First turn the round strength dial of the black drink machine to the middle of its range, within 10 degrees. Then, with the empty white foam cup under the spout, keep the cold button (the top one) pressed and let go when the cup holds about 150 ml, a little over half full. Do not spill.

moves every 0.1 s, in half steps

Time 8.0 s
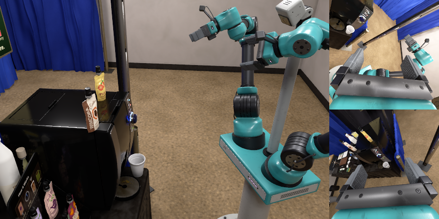C530 R531591580411544487500529596094 L570579490429539559524435572094

hold
L496502501502498498500
L491508504509494494500
L484516509516490489500
L477522514524486484496
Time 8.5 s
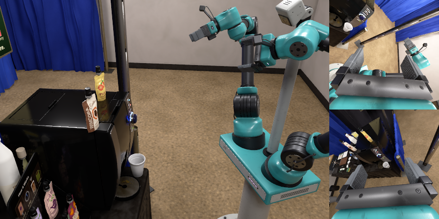C530 R531591580411544487500529596094 L567581491429538559517428567093

L468530518531482478500
L459538520540478473497
L455546522545474468500
L451552523550472465497
L448554526554470464500
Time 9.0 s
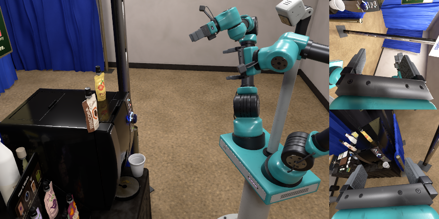C530 R531591580411544487500529596094 L555593497426535557481407532084

L448554524556470464497
L448554524556470464500
L446554524556470464497
L446554524556470466500
L446556524556470466497
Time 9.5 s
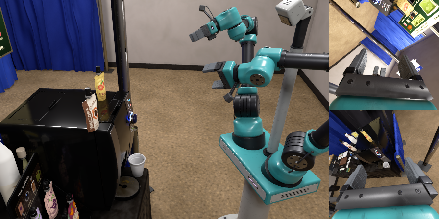C530 R531591580411544487500529596094 L541607504421531553450418473075

L448554524556472466500
L448556524558472467497
L451550521553474472500
L458544518546476477500
L462540515541480480497
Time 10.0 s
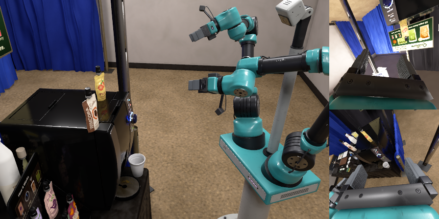C530 R531591580411544487500529596094 L529620509417528549444453432072

L458544518545478478500
L451550523552476474497
L446556524558472473500
L444558523562470476497
L444558523564472476500
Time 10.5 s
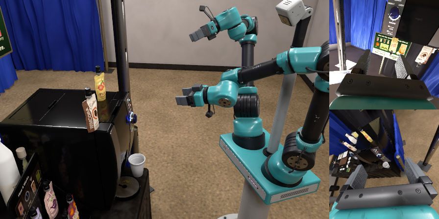C530 R531591580411544487500529596094 L514635516412524541461512409063

L444556523564472478500
L442558525563470480500
L442558525563472482500
L442558525564472484500
L442558525566472487500
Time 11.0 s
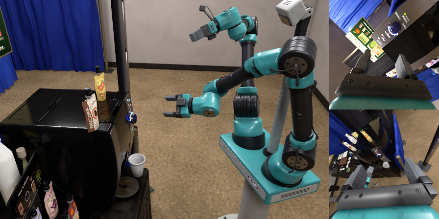C530 R531591580411544487500529596094 L500649521407519531488564424063

L442558525567474491500
L442560525567474493500
L446556524564476495500
L451552521560478498500
L460544516551482502500
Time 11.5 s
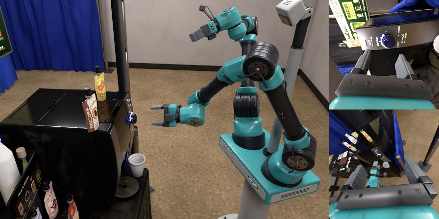C530 R531591580411544487500529596094 L483666528402509517505597478063

L469536514540488502500
L480526510530492502500
L486518507518494502500
L493510505510496502500
hold
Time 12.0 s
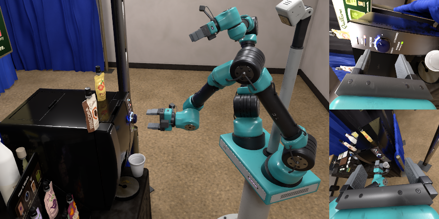C530 R531591580411544487500529596094 L479671530401504512504600498063

L498502500502500500500
hold
hold
L498498500
L479498502500498500500
L459498502
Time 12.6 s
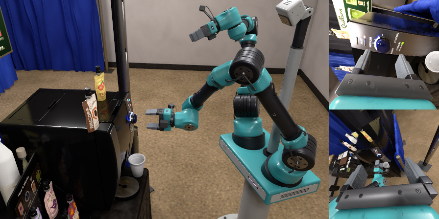C530 R531591580411544487500529596094 L478671530401504512504600499063

L442500505500498498500
L436500505500498498500
L444500505500498500500
L461502502
L482500500
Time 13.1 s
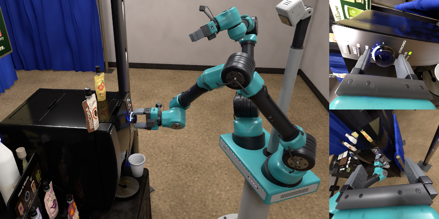C530 R531591580411544487500529596094 L463671532401504510504600500063

hold
hold
L500500502500500500460
L500500502500500500460
L500502500500500500460
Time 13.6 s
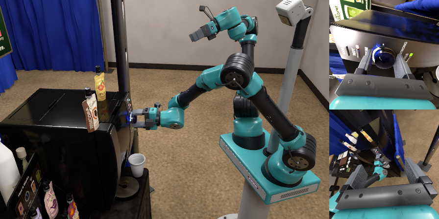C530 R531591580411544487500529596094 L462671532401504510504600500049

L500500500500500500460
L500498500500500500490
L500498500500500500490
L500498500502500500490
L500498500516500499500
L500498500535498497500
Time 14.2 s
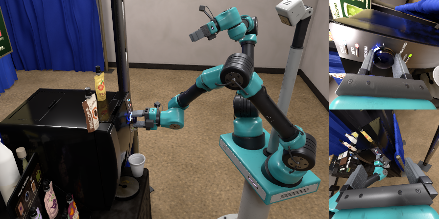C530 R531591580411544487500529596094 L462672532401504510505600504046

L500498500554498495500
L500498500569496493500
L500498500573496492500
L500498500573496492500
L500498500560498494500
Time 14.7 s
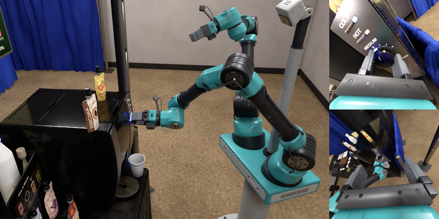C530 R531591580411544487500529596094 L462671532401505510510575565046

L500500500544498497500
L500500500523500498500
L500500500508500500500
hold
hold
L500500500500500500512
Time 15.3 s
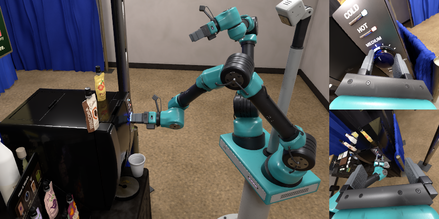C530 R531591580411544487500529596094 L462671532401505510511564576046

hold
hold
hold
L513500498500500500505
L531498496502500500500
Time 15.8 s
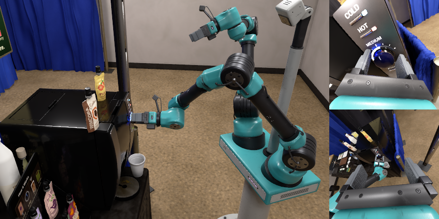C530 R531591580411544487500529596094 L463671532401504510511564576063

L552506494507500497510
L572520488515498495500
L569544483524498493505
L545570480530498492500
L527588479535496489503
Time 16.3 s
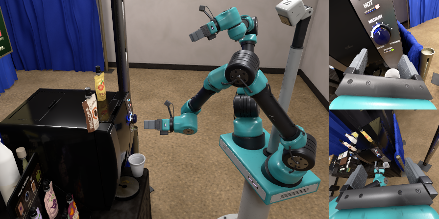C530 R531591580411544487500529596094 L478680528401508510512549586077

L520592480535496489500
L518594481535496489503
L516594481535496489500
L514598480535496491500
L511604484533498490500
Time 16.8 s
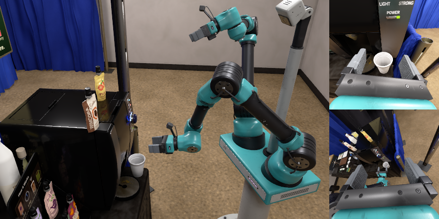C530 R531591580411544487500529596094 L483706523402514510513517598083

L504608489526498491503
L499602494518498493500
L496584499511498496500
L496558499
L498532502502500500500
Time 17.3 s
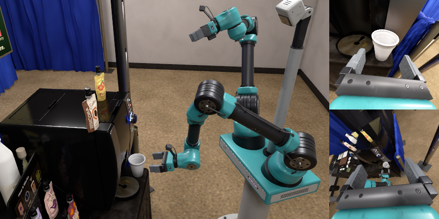C530 R531591580411544487500529596094 L483730521402517511511501599086

L498516500
L500506500
hold
L500500500
hold
hold
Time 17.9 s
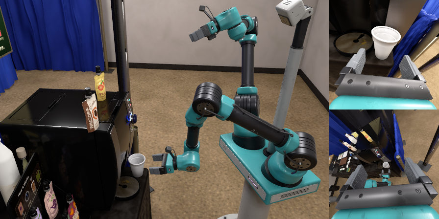C530 R531591580411544487500529596094 L482732521402517511512501599086

L481506502502500498500
L463510503
L450512504
L446512505
L448508506
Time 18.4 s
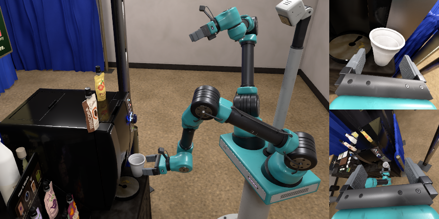C530 R531591580411544487500529596094 L472735522402518512512500599086

L456502505500500500497
L464500505500500500496
L471502504
L483502503500500500497
L494500501
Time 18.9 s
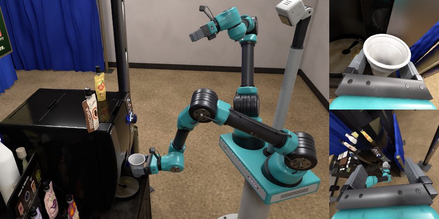C530 R531591580411544487500529596094 L463735523402517511512500599079

L500498500500500500497
hold
L500500500
hold
L500500500500500500497
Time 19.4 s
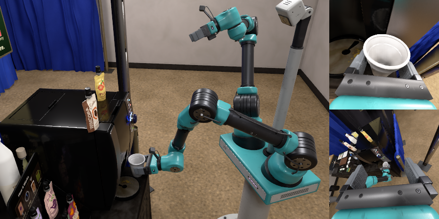C530 R531591580411544487500529596094 L463735523402518512512500599076

L500500500500500500496
L500500500500500500509
L500500500500500500497
L500500500500500500496
L500500500500500500509
